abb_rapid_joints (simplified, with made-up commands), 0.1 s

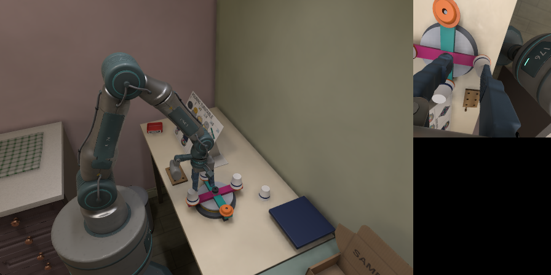R joints -15 18 130 1 38 -87, 385 96 169, -10 -2 -99, -98 -18 10, 57. Torso joints 212. Base. Camera 305 -670 1022, 13 78 -61, 99 -16 0
MoveAbsJ [-14.7,17.6,130.4,1.0,38.0,-86.8], v10, fine, tool0;
g_MoveTo 57.0;
Set_torso [212.0];
Set_base [0.0,0.0,0.0];

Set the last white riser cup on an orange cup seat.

MoveAbsJ [-11.5,23.5,121.8,1.1,40.7,-86.0], v400, fine, tool0;
Set_base [-0.1,-0.2,0.0];
